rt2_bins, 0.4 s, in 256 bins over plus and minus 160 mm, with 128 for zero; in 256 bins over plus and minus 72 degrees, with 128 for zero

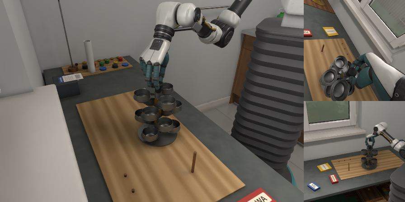R 604 -337 1006, 0 0 -100, 100 8 0, 24, tips 13 27 124, 24 67 125, 6 66 124, -9 40 62, -21 39 56. Base. Camera 1136 -1 1320, -71 -48 -52, -56 83 0

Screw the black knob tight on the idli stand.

0 128 128 128 128 128 51 228 127 119 132 128 134 130 128 133 130 128 128 126 128 128 126 128 128 128
